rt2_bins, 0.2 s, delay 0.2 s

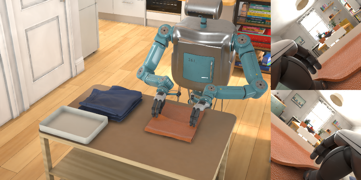R 669 -73 833, 58 5 -81, 81 0 59, 27, tips 15 26 125, 21 68 125, 4 68 125. L 671 127 833, 59 -6 -81, -81 0 -59, 27, tips 15 -26 124, 21 -68 125, 4 -68 125. Base. Camera 2146 480 1829, -80 -37 -47, -42 91 0

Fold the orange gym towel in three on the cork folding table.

0 128 127 128 128 128 128 187 128 128 128 128 128 128 128 128 128 128 128 128 128 128 128 184 128 128 128 128 128 128 128 128 128 128 128 128
